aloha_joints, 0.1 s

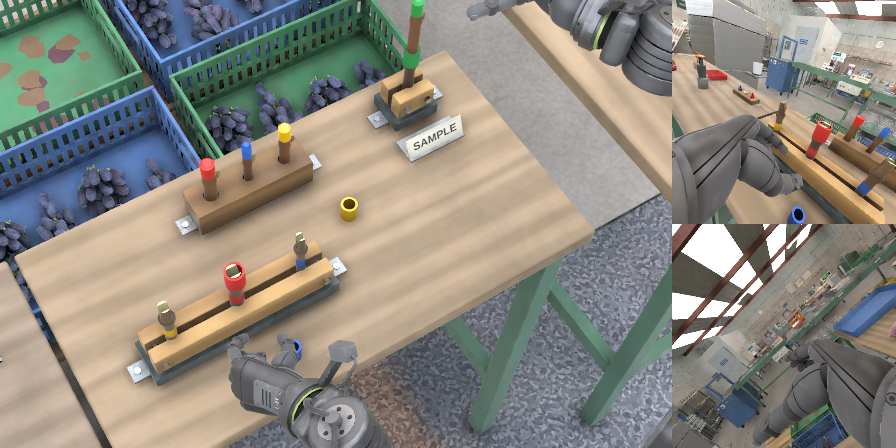R joints 41 65 -39 141 3 -62 157, 520 -187 451, 73 68 -5, 68 -73 1, 81, tips 13 -10 103, 18 89 104, 3 90 105, -11 90 102, -24 88 86. L joints 29 47 -68 111 -18 -53 148, 525 131 99, 53 -61 -59, -76 -65 0, 20, tips 13 -17 105, 12 -61 106, 5 -37 58, -9 -35 51, -19 -34 46. Torso joints 800. Camera 149 473 1238, 31 -39 -87, -76 -65 2
[0.507, 0.818, -1.186, 1.931, -0.315, -0.927, 2.576, 0.24, 0.013, -0.017, 0.105, 0.012, -0.061, 0.106, 0.005, -0.037, 0.058, -0.009, -0.035, 0.051, -0.019, -0.034, 0.046, 0.712, 1.132, -0.675, 2.464, 0.060, -1.083, 2.740, 1.00, 0.013, -0.010, 0.103, 0.018, 0.089, 0.104, 0.003, 0.090, 0.105, -0.011, 0.090, 0.102, -0.024, 0.088, 0.086, 0.800]

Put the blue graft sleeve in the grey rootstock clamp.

[0.385, 0.786, -1.203, 1.912, -0.474, -0.962, 2.664, 0.25, 0.012, -0.016, 0.105, 0.012, -0.062, 0.106, 0.005, -0.037, 0.061, -0.008, -0.033, 0.053, -0.017, -0.033, 0.049, 0.709, 1.131, -0.676, 2.462, 0.056, -1.081, 2.742, 1.00, 0.013, -0.010, 0.103, 0.018, 0.089, 0.104, 0.003, 0.090, 0.105, -0.011, 0.090, 0.102, -0.024, 0.088, 0.086, 0.801]
